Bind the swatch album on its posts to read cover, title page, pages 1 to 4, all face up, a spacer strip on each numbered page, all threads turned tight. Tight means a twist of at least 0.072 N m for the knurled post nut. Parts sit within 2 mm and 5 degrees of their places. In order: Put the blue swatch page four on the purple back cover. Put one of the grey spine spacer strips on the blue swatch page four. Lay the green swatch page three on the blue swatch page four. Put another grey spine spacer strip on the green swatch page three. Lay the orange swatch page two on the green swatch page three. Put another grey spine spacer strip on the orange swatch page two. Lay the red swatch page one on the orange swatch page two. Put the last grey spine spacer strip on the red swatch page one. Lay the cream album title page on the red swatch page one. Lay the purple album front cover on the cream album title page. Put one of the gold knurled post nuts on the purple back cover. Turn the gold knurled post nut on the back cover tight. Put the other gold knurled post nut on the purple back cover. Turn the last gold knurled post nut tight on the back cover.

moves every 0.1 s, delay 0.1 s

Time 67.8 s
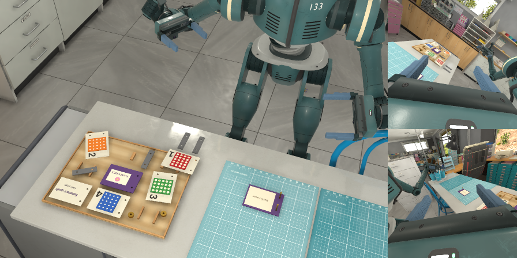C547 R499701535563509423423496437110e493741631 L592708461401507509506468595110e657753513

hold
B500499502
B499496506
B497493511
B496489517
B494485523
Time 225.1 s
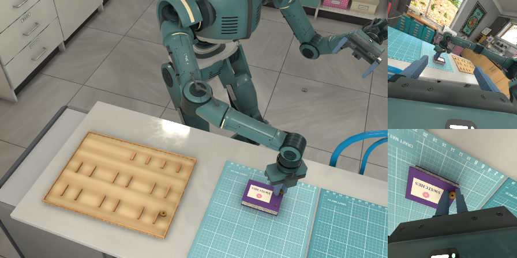C547 R569771440500600499598500521016e502704473 L623708519435507424427468560110e619753602

R499501500500553500500
R499501500500554501500
R499502500499553501500
R499502500499553501500
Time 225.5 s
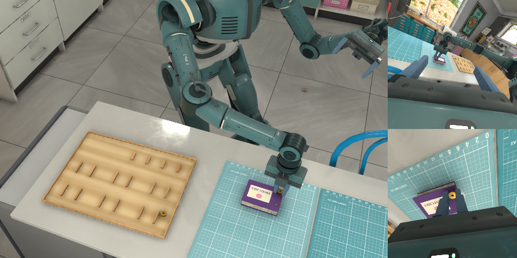C547 R569771439501600500584499446016e502705473 L623708519435507424427468560110e619753602

R499502500500553501500
R499502500500553500500
R499502500500553501500
R499502501500553501500
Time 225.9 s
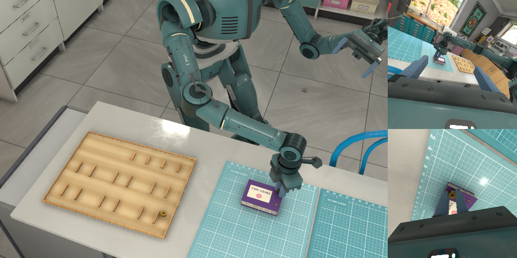C547 R569771439501600499523499403016e502706473 L623708519435507424427468560110e619753602

R499502501499553501500
R499502501499553501500
R499502501500554500500
R499502501500553500500
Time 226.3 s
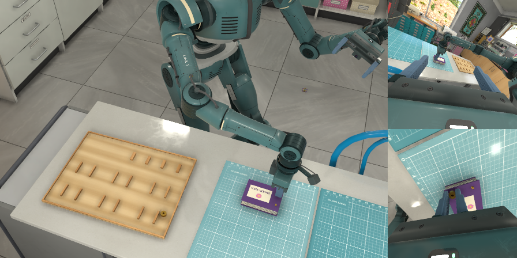C547 R569771439500600499448499415016e502706473 L623708519435507424427468560110e619753602

R499502501500552501500
R500502501500553501500
R500502501500553501500
R500502501500553501500
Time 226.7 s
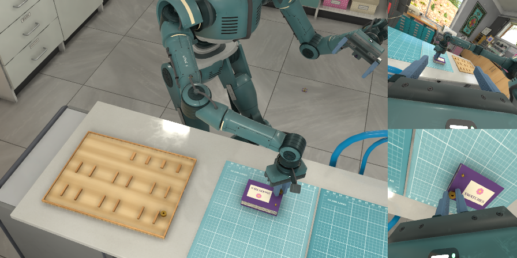C547 R569771439500600499403500475016e502707474 L623708519435507424427468560110e619753602

R500502501500553501500
R500502501500552501500
R500502501499553500500
R500502501499552500500
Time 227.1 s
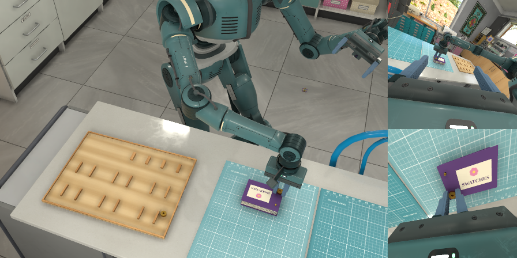C547 R568771439500600499419500558016e501709474 L623708519435507424427468560110e619753602

R500502501500553501500
R501502501500553501500
R501502501500552500500
R501502501500550500500
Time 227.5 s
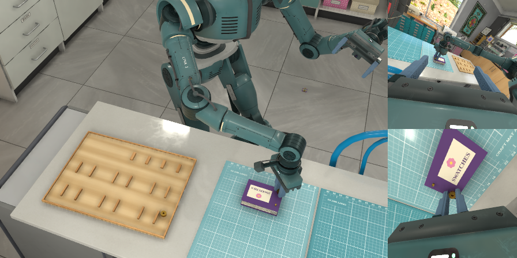C547 R568771439500600499473501596016e502710474 L623708519435507424427468560110e619753602

R501502501500532500500
hold
hold
hold
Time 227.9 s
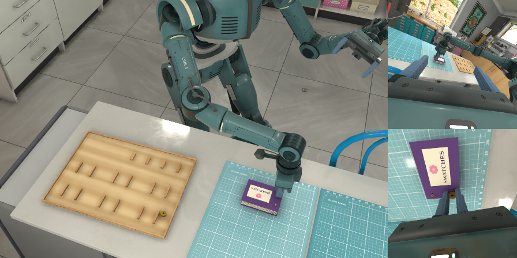C547 R568771439500600500521500598016e502710474 L623708519435507424427468560110e619753602

R501502500500499500510
R501502500500499500508
hold
R500499501500500500500
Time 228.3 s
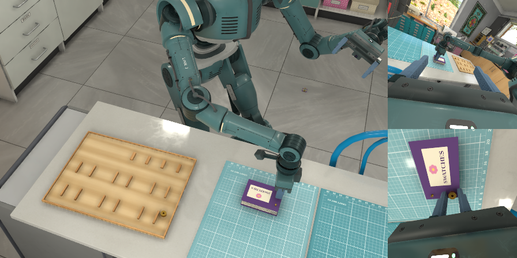C547 R569771439500600500520500598024e502711475 L623708519435507424427468560110e619753602

R500499500500488500500
R500500500500466500500
R500500500500451499500
R500500500501446499500
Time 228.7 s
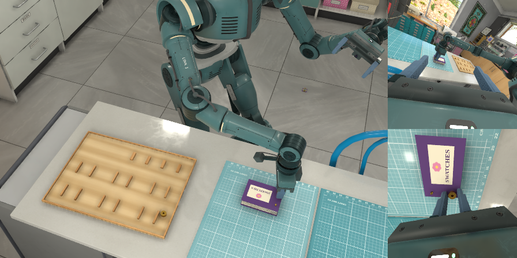C547 R569771439500600499498501600024e502710474 L623708519435507424427468560110e619753602

R500499500501445500500
R501499500500445500500
R501499500500445500500
R500500500501445500500
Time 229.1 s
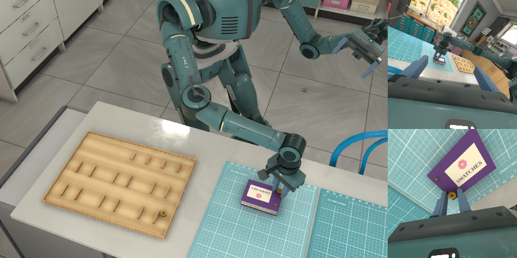C547 R569771439500600499427500568024e502709474 L623708519435507424427468560110e619753602

R500500500501444500500
R500500500501445499500
R500500500501445499500
R500500500500445499500
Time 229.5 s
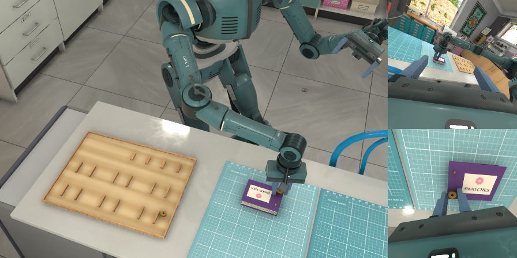C547 R569771439500600500400500494024e502708474 L623708519435507424427468560110e619753602

R500499499500444500500
R500499499500445500500
R500500500501445500500
R500501500501445500500
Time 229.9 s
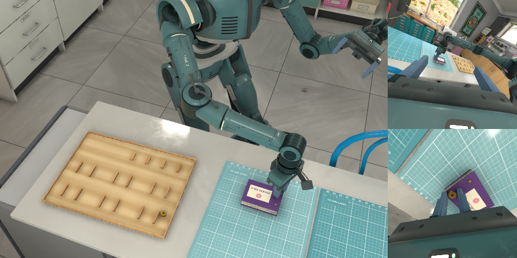C547 R569771439500600499444499417024e502706473 L623708519435507424427468560110e619753602

R500500500501445499500
R500499500501445499500
R500499500500445500500
R500500500500445500500
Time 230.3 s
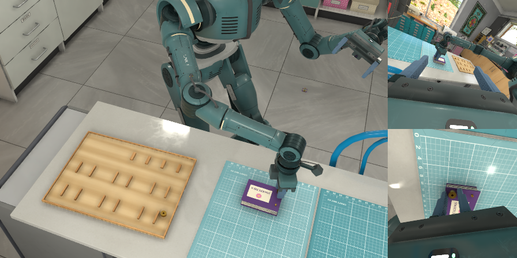C547 R568771439500600500521500402024e502705473 L623708519435507424427468560110e619753602

R500500500501445500500
R500500500501445500500
R500500500501445500500
R500500500501444499500
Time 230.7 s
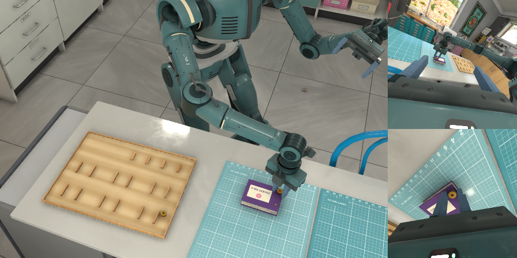C547 R569771439500600499579500439024e502705473 L623708519435507424427468560110e619753602

R500500500501445499500
R500500500500445500500
R500500500500445500500
R500499500501445500500
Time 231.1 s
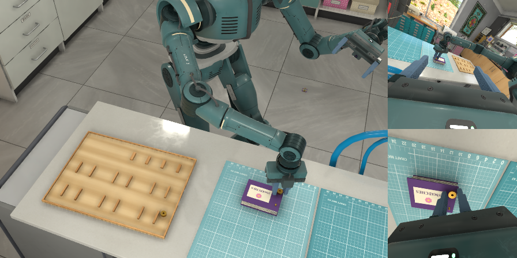C547 R568771439500600499599500515024e502704473 L623708519435507424427468560110e619753602

R500500500501457500500
R500500500500478500500
hold
hold
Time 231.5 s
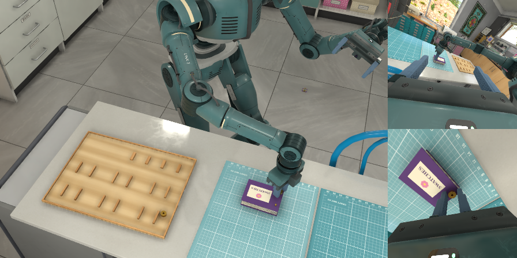C547 R569771439500600500573500568024e502704473 L623708519435507424427468560110e619753602

R500500500500500500485
hold
hold
hold
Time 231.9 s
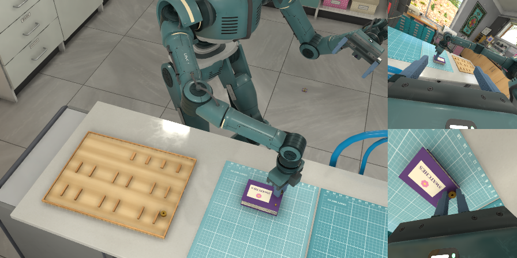C547 R568771439500600499573501568017e502704473 L623708519435507424427468560110e619753602

hold
hold
R500500500500512500500
R500500500500534500500
R500501500499550500500
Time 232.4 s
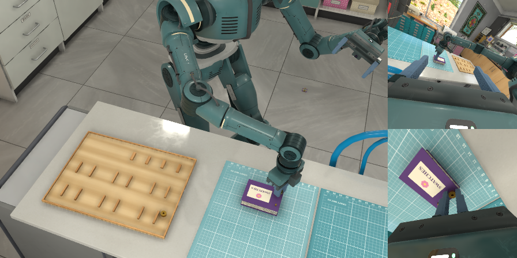C547 R568771439500600500581500558017e502704473 L623708519435507424427468560110e619753602

R500501500499555500500
R500501500500555500500
R500501500500555500500
R500501500499555500500
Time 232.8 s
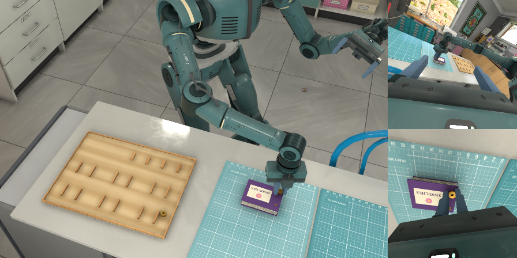C547 R569771439500600500600500492016e502704473 L623708519435507424427468560110e619753602

R500501500499555500500
R500501500500556501500
R500501500500556500500
R500501500499555500500
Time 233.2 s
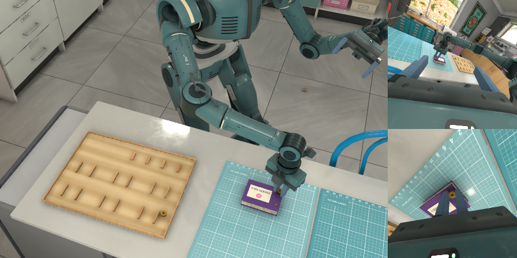C547 R569771439500600500555500417016e502705473 L623708519435507424427468560110e619753602

R500501500499555500500
R500501500500555501500
R500501500500555501500
R500501500499555501500
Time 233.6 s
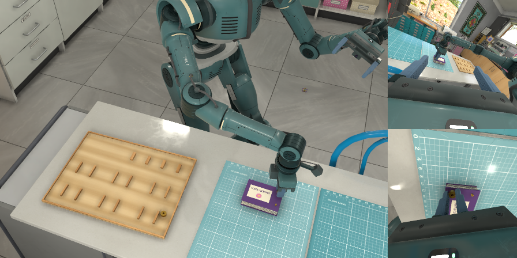C547 R569771439500600500488500401016e502706473 L623708519435507424427468560110e619753602

R500501500499555500500
R500501500499556500500
R500501500499555500500
R500501500499555501500
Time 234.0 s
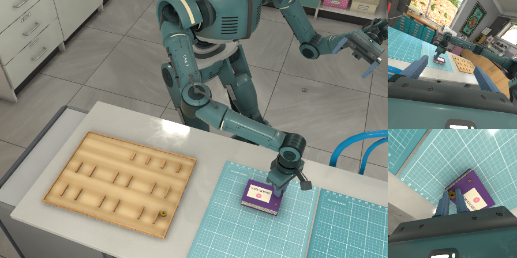C547 R569771439500600499420500440016e502707473 L623708519435507424427468560110e619753602

R500501500500555501500
R500501500500555501500
R500501500499555500500
R500501500499556500500
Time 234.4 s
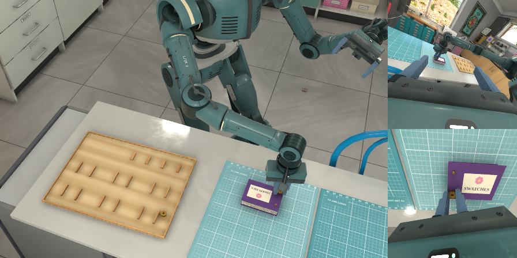C547 R569771439500600500401500516016e502708474 L623708519435507424427468560110e619753602

R500502500500556501500
R500502500500555501500
R500502500499556501500
R499502500499555500500
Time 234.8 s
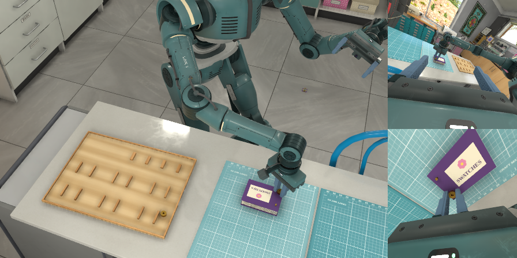C547 R569771439500600499444500583016e502709474 L623708519435507424427469560110e619753602

R499502501500555500500
R499502501500543500500
R500502501500521501500
hold
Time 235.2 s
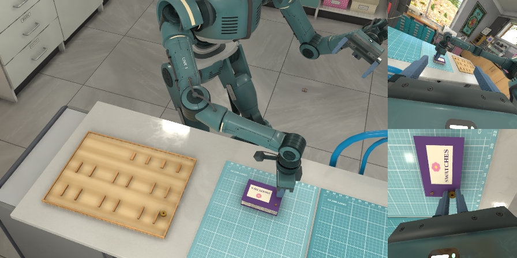C547 R569771439501600499516501599016e501710474 L623708519435507424427468560110e619753602

hold
R499501500501500500510
R499501500500500500508
R500501500500499500500
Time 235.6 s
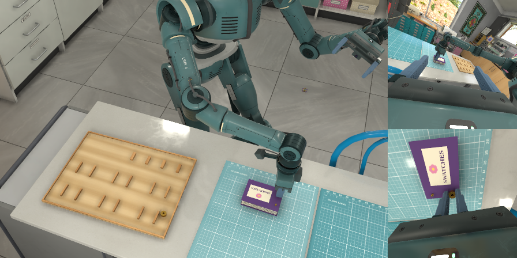C547 R569771439500600499521501598016e502710474 L623708519435507424427468560110e619753602

R501500500
R501500500500496500500
R500500500500478500500
R500499500501459500500
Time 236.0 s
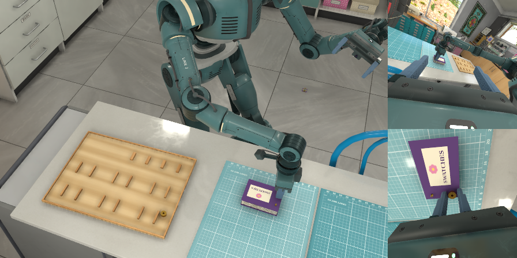C547 R569771439500600499519501598024e502710474 L623708519435507424427468560110e619753602

R500499500501449500500
R500500500501447499500
R500500500500447499500
R500500500500446500500
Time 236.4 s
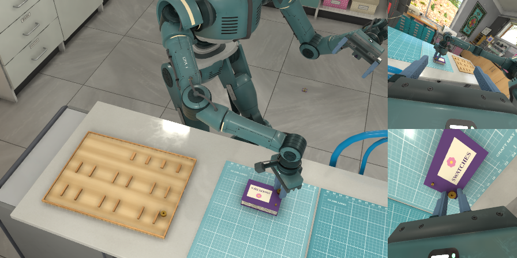C547 R569771439500600500453500588024e502709474 L623708519435507424427468560110e619753602

R500499500500446500500
R500499500501447500500
R500500500501447500500
R501500500501447499500
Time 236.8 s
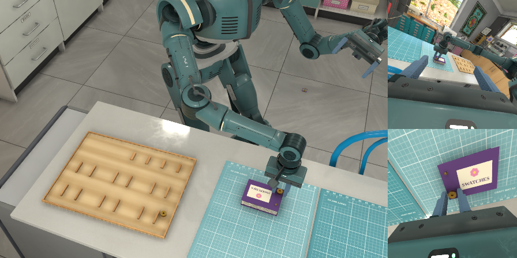C547 R568771439500600500402500520024e502708474 L623708519435507424427468560110e619753602

R500500500501447499500
R499500500500446500500
R500500500500446500500
R500499499501447499500
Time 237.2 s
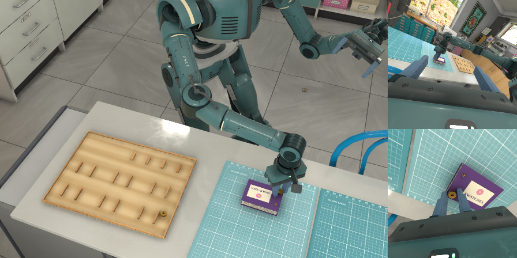C547 R568771440500600499411500454024e502707474 L623708519435507424427468560110e619753602

R500500500501447499500
R500500500500447500500
R500500500500446500500
R501499500501447500500
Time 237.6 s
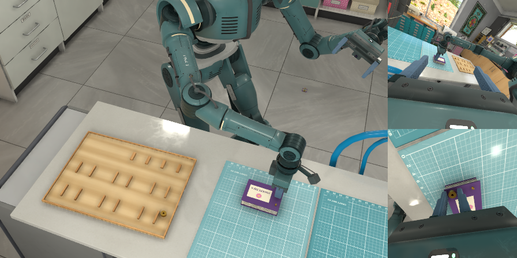C547 R568771439500600499470499405024e502706473 L623708519435507424427468560110e619753602

R500500500501447500500
R500500500501447499500
R500500500501447499500
R500499500500447500500
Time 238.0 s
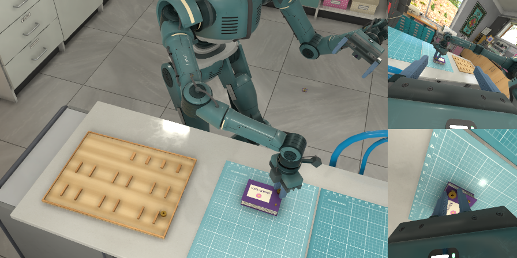C547 R569771439500600500546500411024e502705473 L623708519435507424427468560110e619753602

R500500500500446500500
R500500500501446500500
R500500500501447500500
R500500500500447500500
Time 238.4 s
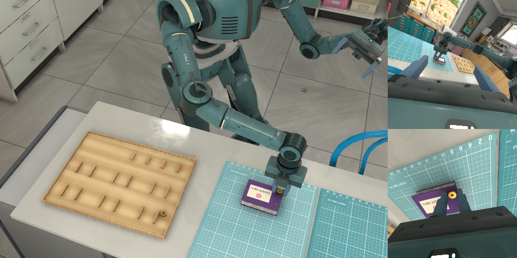C547 R569771439500600500595500469024e502705473 L623708519435507424427468560110e619753602

R500500500500446499500
R500500500501446500500
R500500500501447500500
R500500500501450500500
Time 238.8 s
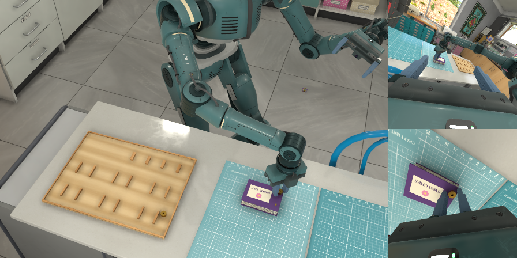C547 R569771439500600499589500545024e502704473 L623708519435507424427468560110e619753602

R500499499500468500500
R500499500500488500500
R500500500
R500500500500500500485
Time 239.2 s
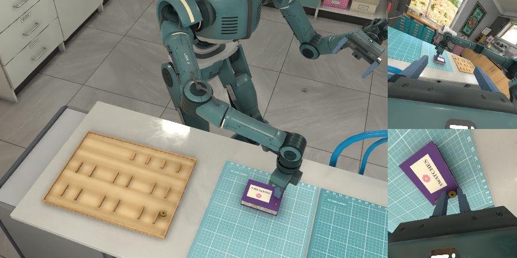C547 R569770439500600499558501581024e502704473 L623708519435507424427468560110e619753602

hold
R500500500
hold
R500500500500504500500
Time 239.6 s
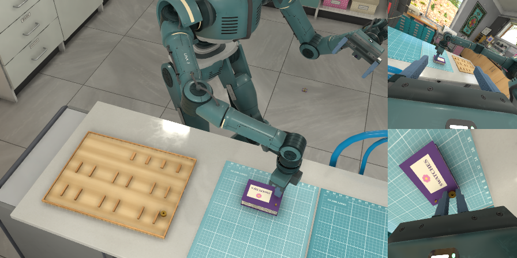C547 R569771439500600499558501581017e502704473 L623708519435507424427468560110e619753602

R500500500500523500500
R500501500499543500500
R500501500499554500500
R500501500500555500500
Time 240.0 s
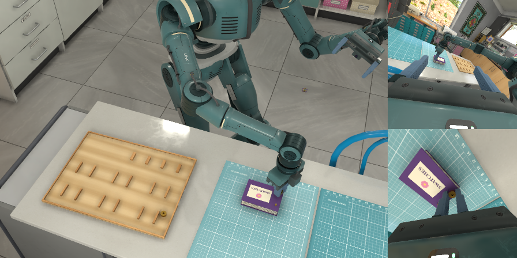C547 R569771439500600499587500550017e502704473 L623708519435507424427468560110e619753602

R500501500500554500500
R500501500499553500500
R500501500499553501500
R500501500500553501500
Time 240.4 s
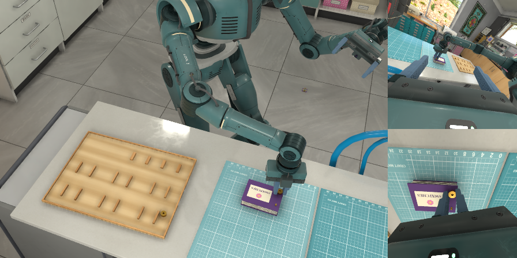C547 R569771439500600499599500483017e502705473 L623708519435507424427468560110e619753602

R500502500500553500500
R500502500499553500500
R500502500499553500500
R500502500500553500500
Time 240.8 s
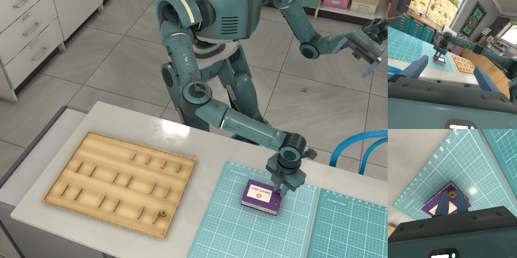C547 R569771439500600499550499413017e502705473 L623708519435507424427469560110e619753602

R500502500500553500500
R500502500500553501500
R500502500499553501500
R500502500499553501500
